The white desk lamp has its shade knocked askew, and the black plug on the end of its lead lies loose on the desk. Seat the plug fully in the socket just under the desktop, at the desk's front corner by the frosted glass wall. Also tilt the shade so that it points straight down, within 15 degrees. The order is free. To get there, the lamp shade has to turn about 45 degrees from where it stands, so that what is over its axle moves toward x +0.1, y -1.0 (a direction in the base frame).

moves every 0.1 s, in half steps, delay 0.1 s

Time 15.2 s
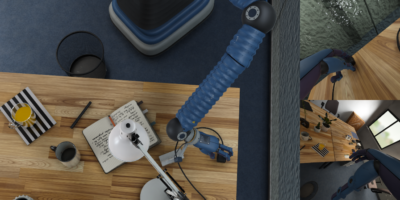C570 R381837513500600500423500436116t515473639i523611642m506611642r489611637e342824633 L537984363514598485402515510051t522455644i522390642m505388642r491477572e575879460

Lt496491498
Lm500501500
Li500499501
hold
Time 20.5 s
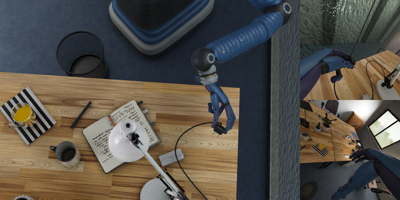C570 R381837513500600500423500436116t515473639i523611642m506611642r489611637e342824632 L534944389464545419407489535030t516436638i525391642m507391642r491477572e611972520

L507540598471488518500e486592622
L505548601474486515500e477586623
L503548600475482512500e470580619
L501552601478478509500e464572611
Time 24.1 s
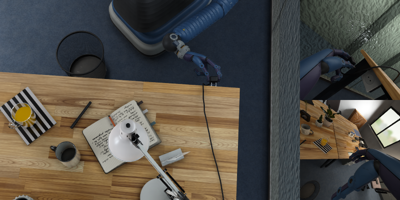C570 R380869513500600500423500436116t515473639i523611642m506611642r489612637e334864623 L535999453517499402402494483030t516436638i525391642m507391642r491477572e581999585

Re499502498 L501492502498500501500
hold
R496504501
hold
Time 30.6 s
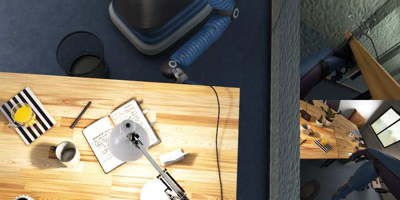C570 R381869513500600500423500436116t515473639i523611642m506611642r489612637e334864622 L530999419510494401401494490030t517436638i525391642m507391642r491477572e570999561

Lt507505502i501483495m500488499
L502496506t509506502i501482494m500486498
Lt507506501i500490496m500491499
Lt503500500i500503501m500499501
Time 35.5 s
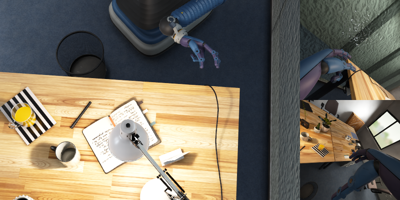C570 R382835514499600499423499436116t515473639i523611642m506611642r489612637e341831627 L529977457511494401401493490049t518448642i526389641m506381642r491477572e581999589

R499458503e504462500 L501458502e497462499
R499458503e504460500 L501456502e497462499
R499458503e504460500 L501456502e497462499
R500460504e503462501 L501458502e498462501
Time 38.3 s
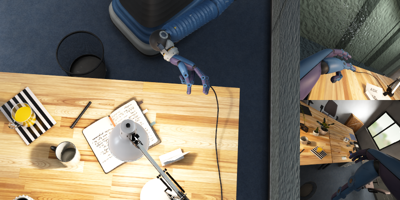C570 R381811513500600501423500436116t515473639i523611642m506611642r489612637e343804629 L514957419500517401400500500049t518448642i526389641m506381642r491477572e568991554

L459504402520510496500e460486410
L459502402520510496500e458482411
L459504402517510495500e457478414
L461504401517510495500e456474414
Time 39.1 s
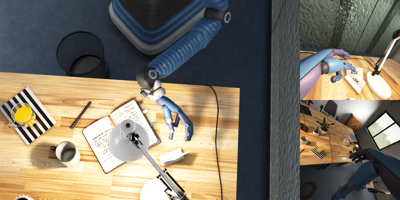C570 R381811513500600501423500436116t515473639i523611642m506611642r489612637e343804629 L496962376490542410401504513049t518448642i526389641m506381642r491477572e550982517

L486498469506504500500
L493496488504502499500
hold
hold
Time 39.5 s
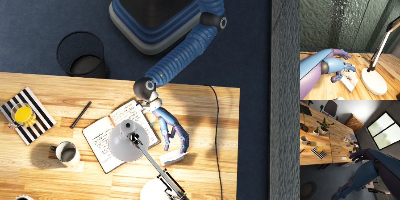C570 R381811513500600501423500436116t515473639i523611642m506611642r489612637e343804630 L493963368488547413401505516049t518448642i526389641m506381642r491477572e546979511

hold
L497500493
L493506481
L489512472
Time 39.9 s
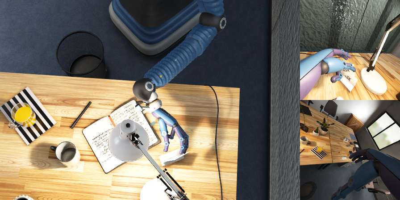C570 R381811513500600501423500436116t515473639i523611642m506611642r489612637e343804630 L492964366488547413401505516049t518448642i526389641m506381642r491477572e544979509

L488514468
L483514479
L480514493
L476510499e484496493
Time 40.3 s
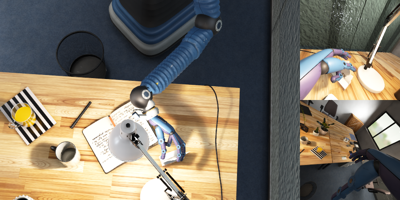C570 R381811513500600501423500436116t515473639i523611642m506611642r489612637e343804629 L488969360488547413401505516049t518448642i526389641m506381642r491477572e540978507

L473506498
L473504496
L473506496
L476508499
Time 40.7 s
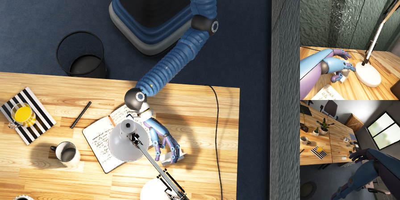C570 R381811513500600500423500436116t515473639i523611642m506611642r489612637e343804630 L483971359488547413401505516049t518448642i526389641m506381642r491477572e537977506

L478508500
L481506501
L486504501
L487504501
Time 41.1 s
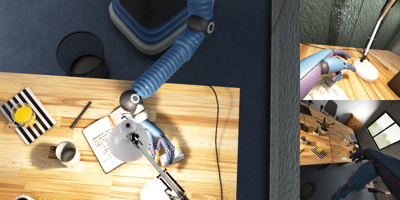C570 R381811513500600501423500436116t515473639i523611642m506611642r489612637e343804630 L478973359488547413401505516049t518448642i526389641m506381642r491477572e532977505

L490504502
L494500502
hold
hold
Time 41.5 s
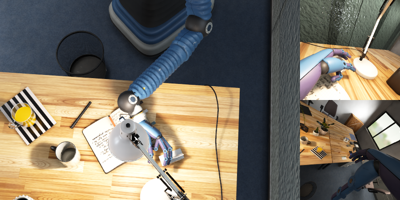C570 R381811513500600501423500436116t515473639i523611642m506611642r489612637e343804630 L477975359488547413401505516049t518448642i526389641m506381642r491477572e531977505

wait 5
L500484506
L500472511
L500458517e507496495
L502450527
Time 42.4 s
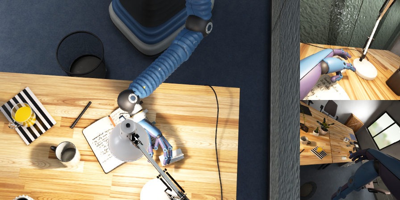C570 R381811513500600501423500436116t515473639i523611642m506611642r489612637e343804629 L477972359488547413401505516049t518448642i526389641m506381642r491477572e531977505

L506450543
L506456560
L506464575
L508470585e528522538
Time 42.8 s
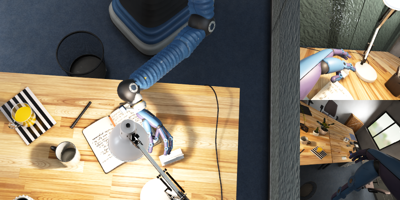C570 R381811513500600501423500436116t515473639i523611642m506611642r489612637e343804630 L478962370488547413401505516049t518448642i526389641m506381642r491477572e535980510

L507472590e531520540
L507472588e526520539
L506474581e520520539
L507478572e516516535
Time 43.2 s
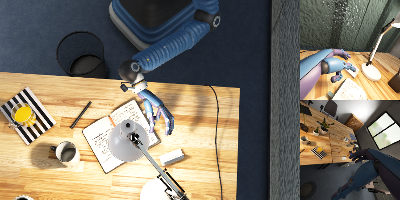C570 R381811513500600501423500436116t515473639i523611642m506611642r489612637e343804629 L479957389488547413402505517049t518448642i526389641m506381642r491477572e542985519

L504482554e512512525
L501488536
L500494517
L500496506
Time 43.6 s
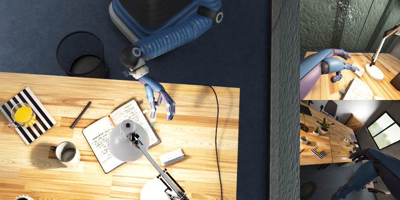C570 R381811513500600501423500436116t515473639i523611642m506611642r489612637e343804629 L480954399488547413401505516049t518448642i526389641m506381642r491477572e543987523

hold
hold
hold
hold
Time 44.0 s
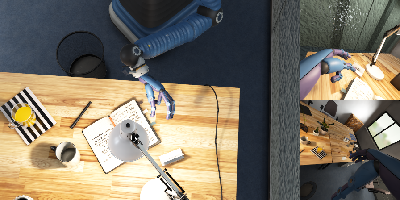C570 R381811513500600501423500436116t515473639i523611642m506611642r489612637e343804629 L480955399488547413401505516049t518448642i526389641m506381642r491477572e543987523

hold
hold
hold
hold
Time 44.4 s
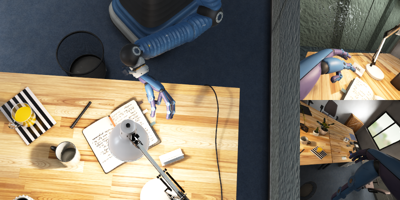C570 R381811513500600501423500436116t515473639i523611642m506611642r489612637e343804629 L480955399488547413401505516049t518448642i526389641m506381642r491477572e543987523

done
